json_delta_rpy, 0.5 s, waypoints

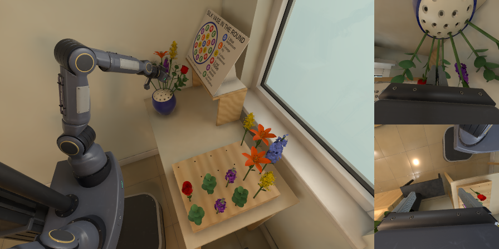R 283 -376 409, 0 0 -100, 0 100 0, 110. L 490 576 189, 52 49 -70, -57 81 14, 5. Base. Camera 458 -298 806, 8 63 -77, 98 -20 -6

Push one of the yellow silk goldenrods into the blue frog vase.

{"right": {"position": {"x": -0.3, "y": -0.2, "z": 0.0}}, "left": {"position": {"x": 1.5, "y": 6.0, "z": -10.1}, "rotation": {"roll": 0.2, "pitch": 0.1, "yaw": 0.4}, "grip": 0.00}}
